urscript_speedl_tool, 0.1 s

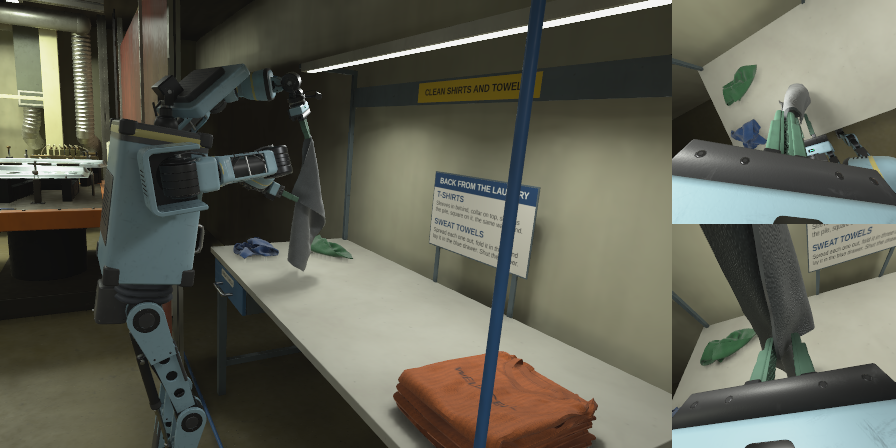R -152 273 1823, 83 42 38, 41 1 -91, 22. L -112 24 1842, 32 93 19, -16 25 -96, 3. Base. Camera 1404, 1 20 98, 100 -6 0

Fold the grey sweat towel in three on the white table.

speedl(in_tool([0.002, -0.008, 0.003, 0.00, 0.00, 0.00]), a=5) # right
rq_move(219) # right
speedl(in_tool([0.000, 0.000, 0.000, 0.00, 0.00, 0.00]), a=5) # left
rq_move(249) # left
set_base([0.000, 0.000, 0.00])
